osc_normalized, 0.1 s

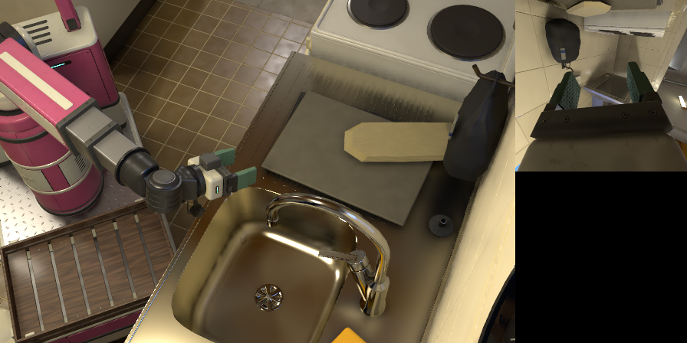R 504 465 953, -20 93 -31, -92 -28 -26, 74. Camera 1270 302 2163, -52 14 -85, 34 94 -6

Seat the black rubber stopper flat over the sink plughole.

[-0.005, 0.067, -0.009, -0.039, -0.084, 0.063, -0.47]
